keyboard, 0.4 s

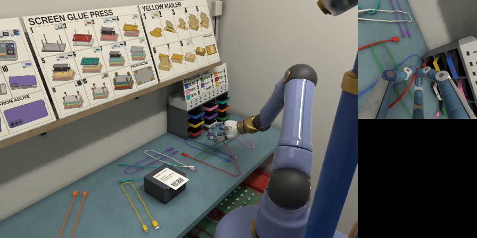R 147 673 1178, -77 48 43, 23 -42 88, 4, tips 0 -12 147, 4 2 142, -9 9 146. Base. Camera 759, 0 45 89, 100 0 0

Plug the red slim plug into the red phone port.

> d17 f18 w58 k1 e10 x4 thumb 0 2 -2 index -3 -2 -3 middle 2 -1 -1
